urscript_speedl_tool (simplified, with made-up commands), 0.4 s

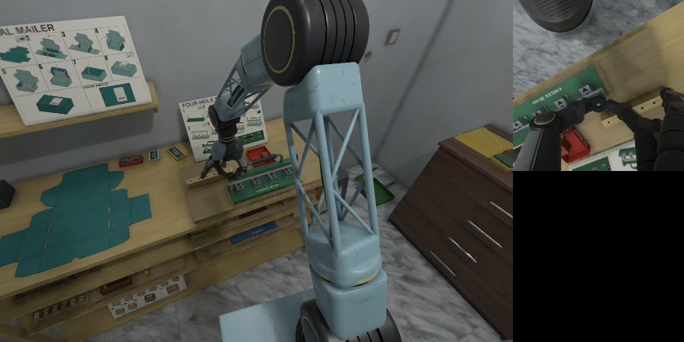R -107 685 658, -1 100 0, -99 -1 13, 22, tips 0 -23 175, 30 109 169, 0 22 177, -30 109 169. Camera 1635, 0 71 70, 100 0 0

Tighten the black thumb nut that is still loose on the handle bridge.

speedl(in_tool([0.001, 0.000, 0.002, 0.00, 0.01, -0.06]), a=5)
rq_move(244)
set_thumb([0.000, 0.000, 0.000])
set_index([0.000, -0.020, 0.013])
set_middle([0.000, 0.000, 0.000])
set_ring([0.000, -0.021, 0.011])
